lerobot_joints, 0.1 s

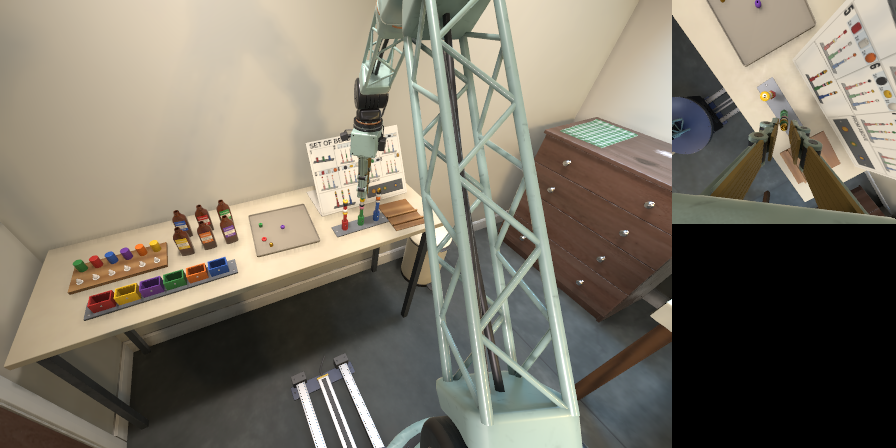R joints 17 45 91 0 44 -68, 840 -253 174, 0 0 -100, 78 -63 0, 22. Torso joints 146. Camera 57 178 803, 69 -28 -67, -38 -92 0
{"j1.pos": 17.3, "j2.pos": 45.1, "j3.pos": 91.1, "j4.pos": 0.0, "j5.pos": 44.0, "j6.pos": -68.3, "grip.pos": 13, "t1.pos": 146.3}

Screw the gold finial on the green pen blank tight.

{"j1.pos": 17.3, "j2.pos": 45.0, "j3.pos": 91.4, "j4.pos": -0.1, "j5.pos": 43.6, "j6.pos": -88.2, "grip.pos": 13, "t1.pos": 146.3}
